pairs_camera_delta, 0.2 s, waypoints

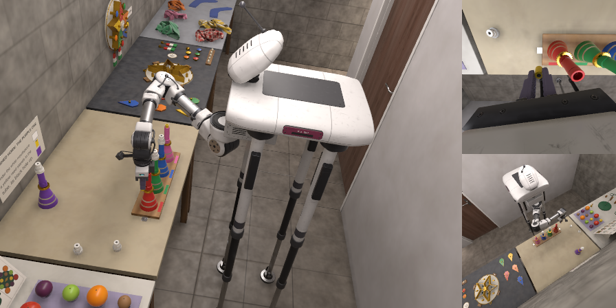R -349 121 1502, -13 76 63, -13 -65 75, 14. Base. Camera 1301, 12 -76 -63

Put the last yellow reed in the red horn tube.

position x=-4 y=-74 z=+17 rotation rx=-0.4 ry=+2.4 rz=+1.5 grip=-7 | base forward=+0 left=+0 turn_left=+0.0
